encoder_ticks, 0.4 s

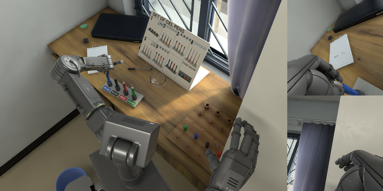R joints 54 143 14 123 -6 22 -154, 235 -121 1640, 53 74 -42, 65 -3 76, 81, tips 13 -10 103, 18 89 104, 3 90 105, -11 90 102, -24 88 86. L joints 36 112 -81 93 58 -45 104, 224 722 1008, 0 0 -100, 3 -100 0, 7, tips 13 -29 105, 20 -49 106, 5 -49 105, -8 -34 52, -18 -33 47. Torso joints 841. Base. Camera 5 -276 2165, 22 53 -82, 87 -49 -8
2667,3677,2208,3447,1984,2294,301,81,13,-10,103,18,89,104,3,90,105,-11,90,102,-24,88,86,2455,3317,1124,3111,2712,1540,3235,7,13,-29,105,20,-49,106,5,-49,105,-8,-34,52,-18,-33,47,841,0,0,2048

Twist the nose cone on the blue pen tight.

2666,3678,2209,3447,1984,2293,301,81,13,-10,103,18,89,104,3,90,105,-11,90,102,-24,88,86,2262,3367,1095,3055,2721,2071,2897,0,13,-35,103,20,-45,105,5,-48,105,-8,-34,52,-18,-33,48,841,0,0,2048
